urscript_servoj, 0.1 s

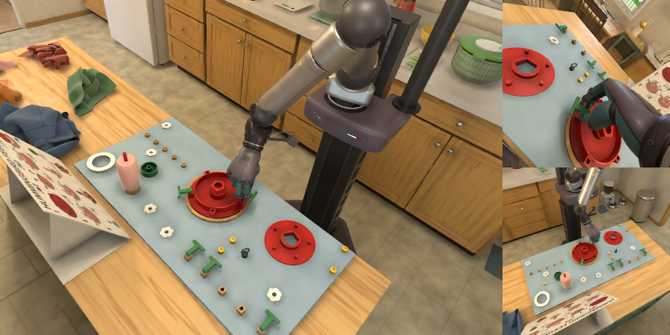R joints -16 49 -40 126 -60 -49 46, 457 -59 88, -1 2 -100, 97 26 0, 7, tips 15 35 124, 24 57 125, 6 57 125, -10 42 56, -22 42 51. Torso joints 798. Base. Camera 987 322 843, -58 -41 -71, -64 76 9
servoj([-0.2748, 0.8542, -0.7039, 2.1983, -1.0402, -0.8630, 0.7995])
rq_move(236)
set_thumb([0.015, 0.035, 0.124])
set_index([0.024, 0.057, 0.125])
set_middle([0.006, 0.057, 0.125])
set_ring([-0.010, 0.042, 0.056])
set_little([-0.022, 0.042, 0.051])
set_torso([0.798])
set_base([0.000, 0.000, 0.0000])

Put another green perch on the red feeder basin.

servoj([-0.2683, 0.8794, -0.6937, 2.1945, -1.0141, -0.8709, 0.7831])
rq_move(255)
set_thumb([0.017, 0.050, 0.119])
set_index([0.022, 0.049, 0.122])
set_middle([0.006, 0.048, 0.122])
set_ring([-0.011, 0.043, 0.056])
set_little([-0.022, 0.041, 0.051])
